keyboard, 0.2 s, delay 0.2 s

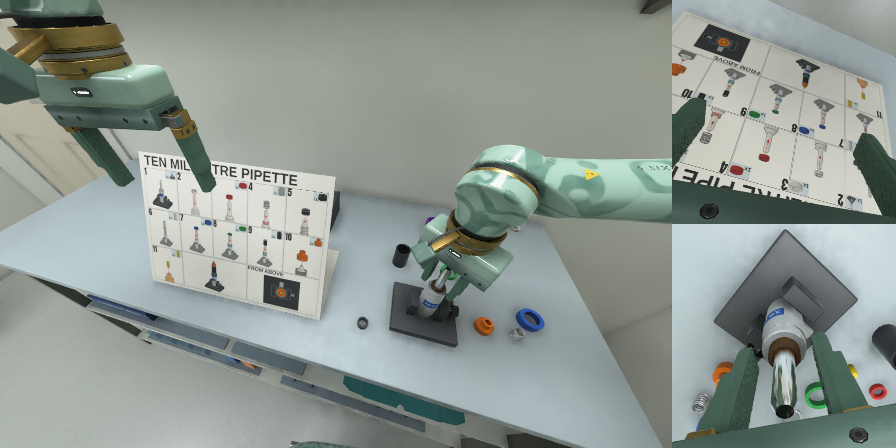R 186 358 210, 0 100 0, -63 0 78, 40. L -228 165 252, 0 100 0, -99 0 11, 110. Base. Camera 485, 0 70 71, 100 0 0

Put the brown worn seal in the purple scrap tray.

R> x40
